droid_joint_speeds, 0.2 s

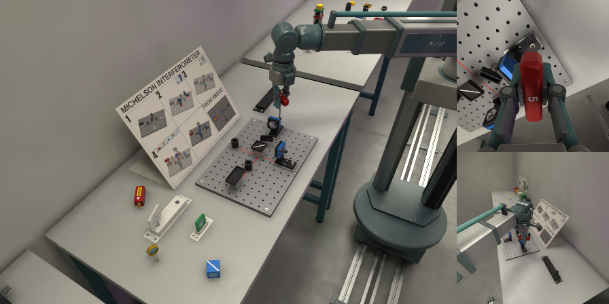R joints 52 96 87 87 0 -96 70, 434 -500 132, 0 -1 -100, -84 54 0, 15. Torso joints 685. Base. Camera 1318 -129 800, -61 -41 -68, -51 86 -6

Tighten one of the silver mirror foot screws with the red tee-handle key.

[0.00, 0.00, 0.002, 0.002, 0.00, -0.01, 2.24, 1.00, 0.000, 0.000, 0.000, 0.00]
